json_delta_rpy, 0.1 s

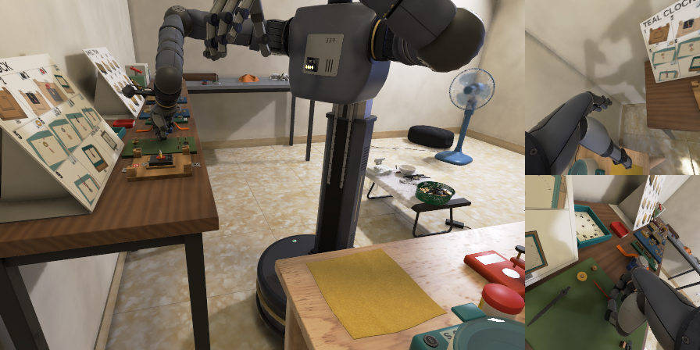R 496 -321 872, 0 0 -100, -25 -97 0, 0, tips 17 37 106, 19 53 109, 7 45 63, -10 43 56, -22 42 51. L 591 155 1153, 0 0 -100, -100 0 0, 96, tips 15 12 123, 21 -106 124, 4 -106 125, -13 -107 122, -28 -104 102. Base. Camera 947 544 1166, -67 -63 -40, -69 72 2

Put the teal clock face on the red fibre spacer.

{"right": {"middle": {"middle_x": 0.0, "middle_y": 0.0, "middle_z": 1.8}}}
